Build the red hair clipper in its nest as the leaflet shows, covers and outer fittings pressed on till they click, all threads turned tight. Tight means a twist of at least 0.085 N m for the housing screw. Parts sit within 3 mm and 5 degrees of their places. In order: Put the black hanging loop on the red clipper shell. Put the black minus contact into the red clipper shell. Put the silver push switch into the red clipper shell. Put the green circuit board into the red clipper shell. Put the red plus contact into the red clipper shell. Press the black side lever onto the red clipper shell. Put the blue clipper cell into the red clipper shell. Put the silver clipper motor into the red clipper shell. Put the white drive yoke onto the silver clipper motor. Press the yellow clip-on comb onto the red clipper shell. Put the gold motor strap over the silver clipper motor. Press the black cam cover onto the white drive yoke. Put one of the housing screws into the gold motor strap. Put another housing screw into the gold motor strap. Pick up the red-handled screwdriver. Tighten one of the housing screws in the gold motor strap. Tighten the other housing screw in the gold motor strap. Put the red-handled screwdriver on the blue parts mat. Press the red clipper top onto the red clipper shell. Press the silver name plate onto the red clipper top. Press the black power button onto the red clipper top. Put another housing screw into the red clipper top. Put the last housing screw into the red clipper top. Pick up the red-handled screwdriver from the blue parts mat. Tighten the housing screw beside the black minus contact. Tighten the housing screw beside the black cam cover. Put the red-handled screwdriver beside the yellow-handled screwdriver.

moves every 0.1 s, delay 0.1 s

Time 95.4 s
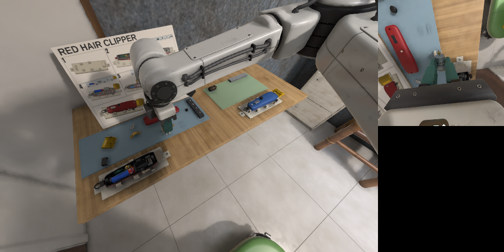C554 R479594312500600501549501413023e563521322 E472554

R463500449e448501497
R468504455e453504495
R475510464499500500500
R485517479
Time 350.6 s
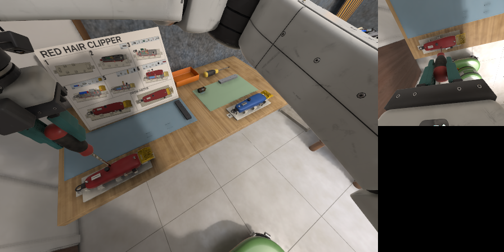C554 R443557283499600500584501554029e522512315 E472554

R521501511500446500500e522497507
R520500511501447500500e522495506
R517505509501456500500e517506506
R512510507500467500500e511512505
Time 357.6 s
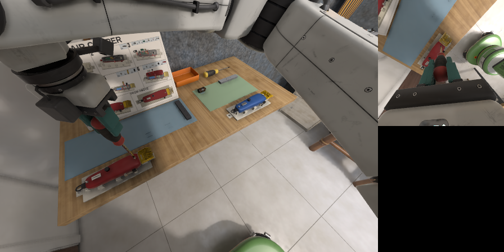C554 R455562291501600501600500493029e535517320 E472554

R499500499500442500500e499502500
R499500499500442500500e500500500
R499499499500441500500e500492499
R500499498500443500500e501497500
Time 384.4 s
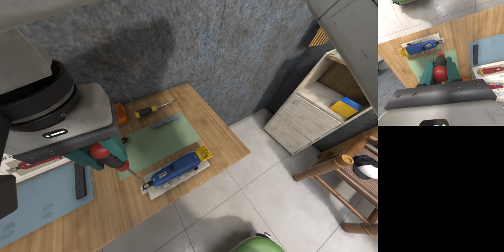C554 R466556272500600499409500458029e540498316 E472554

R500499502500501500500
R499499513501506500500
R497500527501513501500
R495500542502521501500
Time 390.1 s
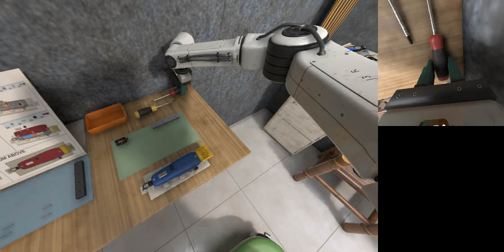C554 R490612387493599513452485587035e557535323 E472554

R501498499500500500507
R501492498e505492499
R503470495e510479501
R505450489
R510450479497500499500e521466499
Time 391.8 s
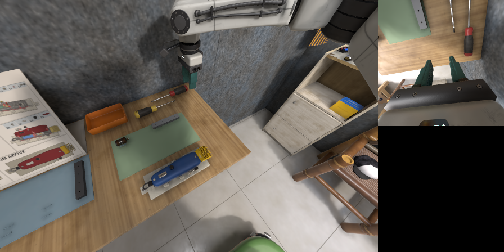C554 R501584363500600500452500588042e575513320 E472554

hold
hold
hold
hold
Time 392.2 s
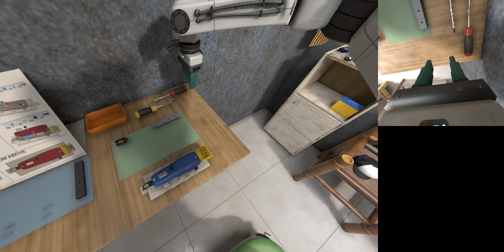C554 R501584363500600500452500588042e575513320 E472554

hold
hold
hold
hold
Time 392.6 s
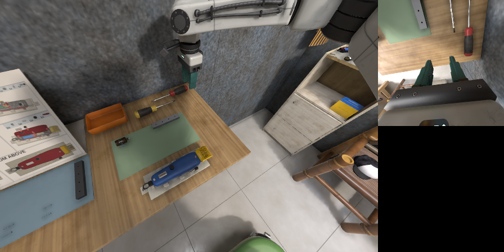C554 R501584363500600500452500588042e575513320 E472554

done
